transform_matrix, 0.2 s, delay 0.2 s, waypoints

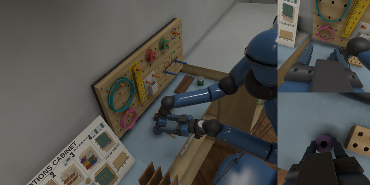R 559 175 29, 30 17 -94, 48 -88 0, 56. L 433 258 227, 96 13 -24, 13 -99 0, 69. Base. Camera 37 819 1016, 53 -56 -64, -80 -57 -17
right matrix: 0.822 0.483 0.301 0.559 0.452 -0.875 0.171 0.175 0.346 -0.004 -0.938 0.029; gripper: 0.056
left matrix: 0.239 0.135 0.962 0.433 0.032 -0.991 0.131 0.258 0.970 0.000 -0.242 0.227; gripper: 0.069
base: 0.000 0.000 0.000

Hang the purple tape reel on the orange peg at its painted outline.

right matrix: 0.756 0.482 0.443 0.572 0.463 -0.872 0.157 0.127 0.462 0.086 -0.883 0.086; gripper: 0.051
left matrix: 0.239 0.135 0.962 0.433 0.032 -0.991 0.131 0.257 0.970 0.000 -0.241 0.228
